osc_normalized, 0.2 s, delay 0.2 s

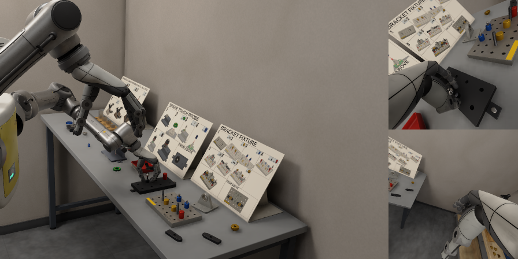R 399 -395 541, 0 0 -100, 100 0 0, 104, tips 9 -10 133, 25 112 135, 7 113 135, -11 113 131. L 595 428 35, 0 0 -100, -99 14 0, 23, tips 15 -31 134, 26 -70 136, 7 -70 135, -11 -44 71. Base. Camera 380 -1228 815, 23 92 -31, 97 -22 7

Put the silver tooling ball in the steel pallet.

[0.000, 0.000, 0.000, 0.000, 0.000, 0.000, -1.00, 0.000, 0.000, 0.000, 0.000, 0.000, 0.000, 0.000, 0.000, 0.000, 0.000, 0.000, 0.000, 0.000, 0.000, -0.013, 0.000, 0.000, 0.000, 0.74, 0.006, -0.006, 0.000, 0.000, 0.013, 0.000, 0.000, 0.006, 0.000, 0.000, 0.000, 0.000, 0.000, 0.000, 0.000]
